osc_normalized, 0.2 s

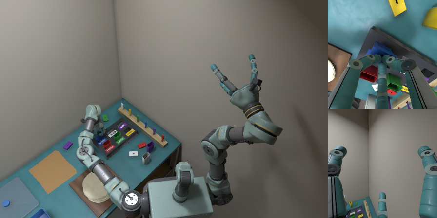R 227 -146 982, 96 21 18, 27 -86 -44, 142, tips 0 -82 147, 71 41 147, -71 41 147. L 613 406 123, 0 0 -100, 99 17 0, 4, tips 0 8 147, 9 -5 147, -10 -6 147. Base. Camera -376 213 1533, 63 -15 -76, -15 -99 7

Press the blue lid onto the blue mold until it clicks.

[0.002, -0.002, 0.000, 0.000, 0.000, 0.000, -1.00, 0.000, 0.000, 0.000, 0.000, 0.000, 0.000, 0.000, 0.000, 0.000, 0.001, 0.000, -0.022, 0.000, 0.000, 0.000, 0.99, 0.000, -0.014, 0.000, -0.011, 0.006, 0.000, 0.018, 0.012, 0.004, 0.000, 0.000, 0.000]
